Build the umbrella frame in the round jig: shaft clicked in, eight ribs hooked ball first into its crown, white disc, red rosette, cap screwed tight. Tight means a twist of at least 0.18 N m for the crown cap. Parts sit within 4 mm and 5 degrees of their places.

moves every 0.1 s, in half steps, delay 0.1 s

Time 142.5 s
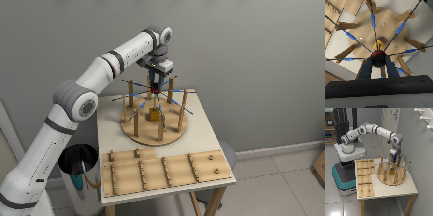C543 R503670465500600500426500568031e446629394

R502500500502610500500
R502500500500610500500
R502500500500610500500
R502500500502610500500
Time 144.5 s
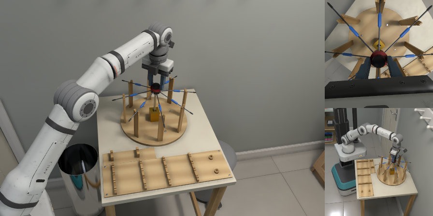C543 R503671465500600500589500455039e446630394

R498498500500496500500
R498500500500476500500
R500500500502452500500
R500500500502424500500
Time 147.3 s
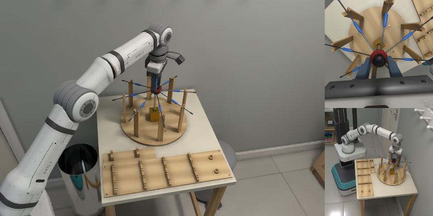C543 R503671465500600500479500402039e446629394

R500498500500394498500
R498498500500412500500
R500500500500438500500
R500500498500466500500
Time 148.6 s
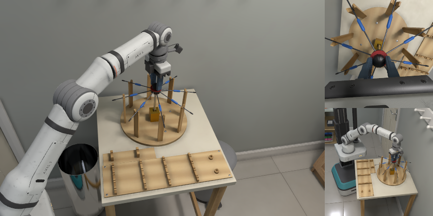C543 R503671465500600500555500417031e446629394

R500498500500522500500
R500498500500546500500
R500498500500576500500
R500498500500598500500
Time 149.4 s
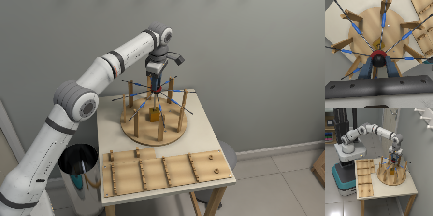C543 R503671465500600500455500411031e446629394

R500500500500610500500
R500500500500610500500
R500500500500610500500
R500500500500610500500
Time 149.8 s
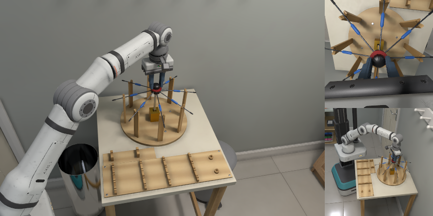C543 R503671465500600500404500472031e446629394

R500500500500610500500
R500500500500610500500
R500500500500610500500
R500500500500610500500
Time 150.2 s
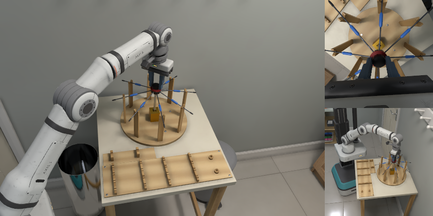C543 R503671465500600500414500551031e446629394

R500500500500610500500
R500500500500610500500
R500500500500610500500
R500500500500610500500
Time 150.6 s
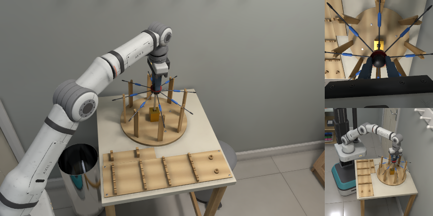C543 R503671465500600501479499598031e446629394

R500500500500610500500
R500500500500610500500
R500500500500610500500
R500500500500610500500
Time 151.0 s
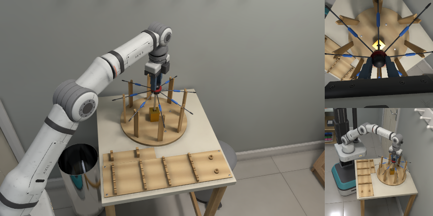C543 R503671465500600501557500582031e446629394

R500500500500610500500
R500500500500610500500
R500500500500610500500
R500500500500608500500
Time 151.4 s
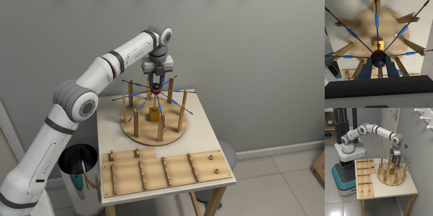C543 R503671465500600500597500524031e446629394

R500500500500588500500
R500500500500562500500
R500500500500534500500
hold
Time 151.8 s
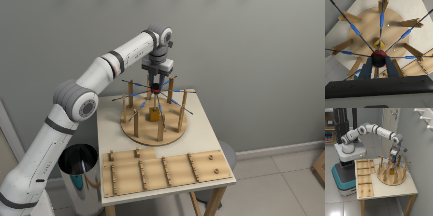C543 R503671465500600500590500457031e446629394

hold
R500500500502500500510
R500500500502500500508
R500500500500500500500
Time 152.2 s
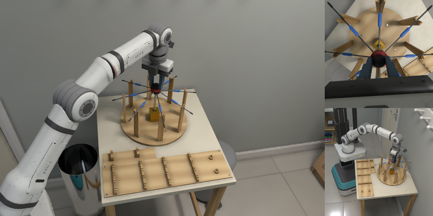C543 R503671465500600501589500455031e446629394

hold
R498498500500496500500
R498498500500478500500
R500500500500456500500
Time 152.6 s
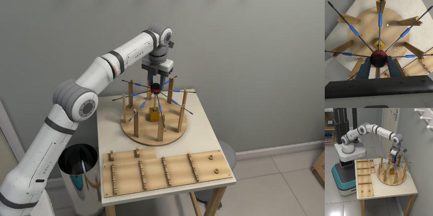C543 R503671465500600501591500458039e446629394

R500500500500428500500
R500500498500406500500
R500498498500396500500
R500498500500396500500
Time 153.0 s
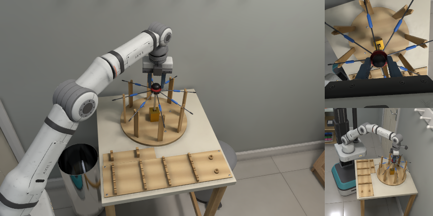C543 R503671465500600501599500515039e446629394

R500500500500396500500
R500500500500396500500
R500500500500394500500
R500500500500394500500
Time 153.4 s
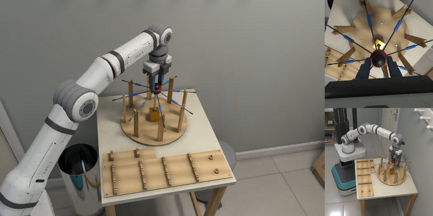C543 R503671465500600501568500574039e446629394

R498500500500396500500
R500498500500396500500
R500498500500394500500
R500500500500394500500
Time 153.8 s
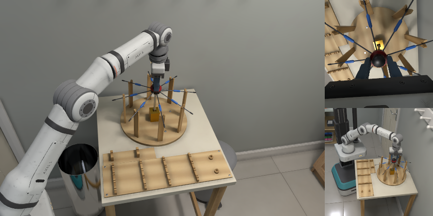C543 R503671465500600501495499600039e446629394

R500500500500396500500
R500498500500400500500
R500500500500418500500
R498500500500440500500
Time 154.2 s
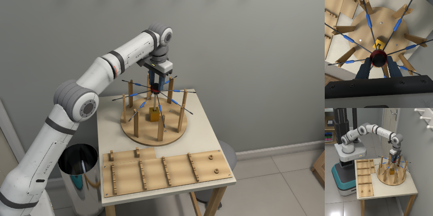C543 R503671465500600500422500562039e446629394

R498498500500468500500
hold
R500500498500498500500
R500500498500500500488
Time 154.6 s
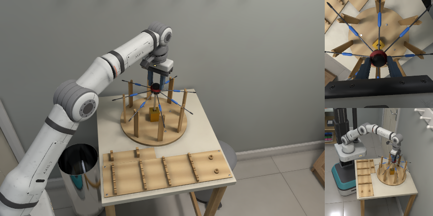C543 R503671465500600500411500545039e446629394

hold
hold
R500500500
R500500500500504500500
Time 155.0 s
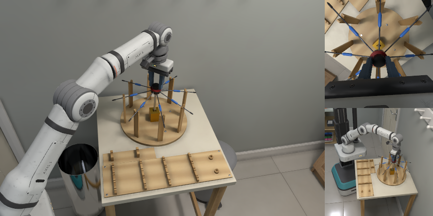C543 R503671465500600500411500545031e446629394

R500500500500522500494
R500500500500546500500
R500500500500576500500
R500500500500598500500
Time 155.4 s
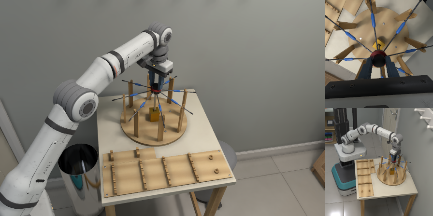C543 R503671465500600500424499565031e446629394

R500500500500606500500
R500500500500608500500
R500500500500608500500
R500500500500608500500
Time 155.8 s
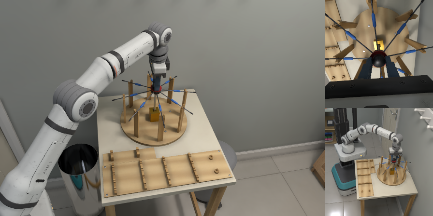C543 R503671465500600501493499600031e446629394

R500500500500610500500
R500502500500610500500
R500502500500608500500
R500502500500604500500
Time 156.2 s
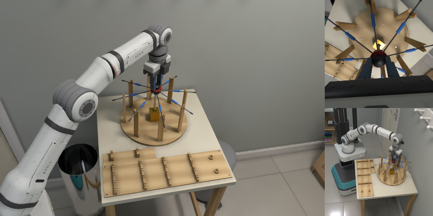C543 R503671465500600501568500574031e446629394

R500502500500588500500
R500500500500564500500
R500500500500536502500
hold
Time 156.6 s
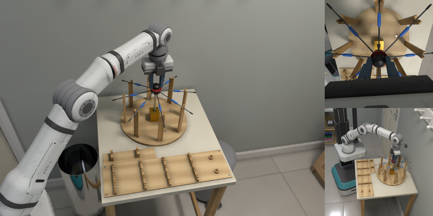C543 R503671465500600501596500527031e446629394

hold
R500500500500502500519
hold
hold
hold
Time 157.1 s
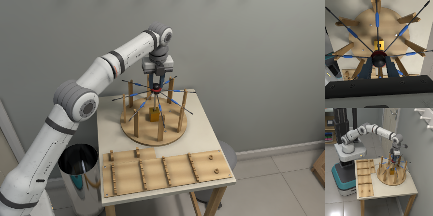C543 R503671465499600500597500524031e446629394

hold
hold
R500498500
R500488500
R499474498
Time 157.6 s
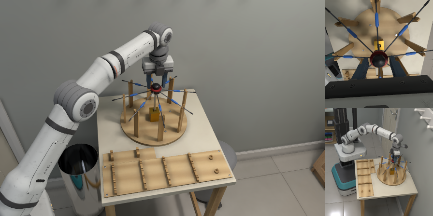C543 R503671465499600500597501524050e447630394

R495454495502500499500
R491438487505500495500
R480430472511500490500
R469432461518500486500
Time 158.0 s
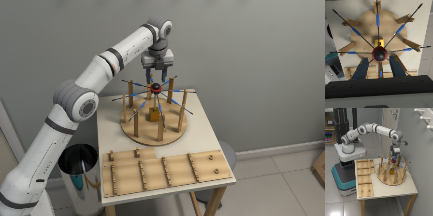C543 R502662464501600502597499524050e446628393

R464440456520500485500
R467454459518500486500
R477470469511500488500
R485480480508500492500
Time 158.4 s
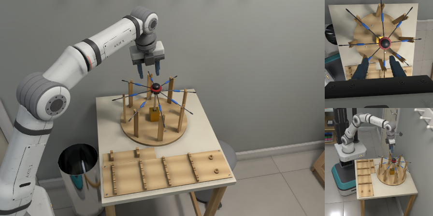C543 R495650455511598516596485522050e432610375

hold
R499498498
hold
hold
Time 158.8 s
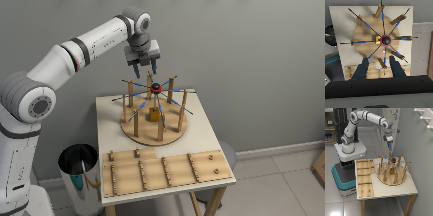C543 R493647453515597519596481522050e428607370

hold
hold
hold
hold
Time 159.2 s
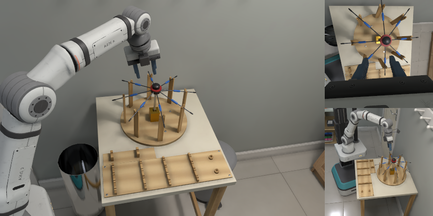C543 R493647453515597519596481522050e428607370

hold
hold
hold
hold
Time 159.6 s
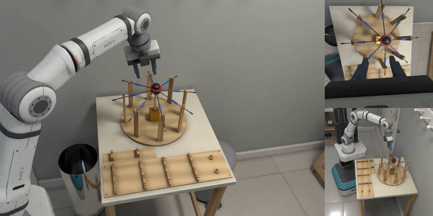C543 R493647453515597519596481522050e428607370

done
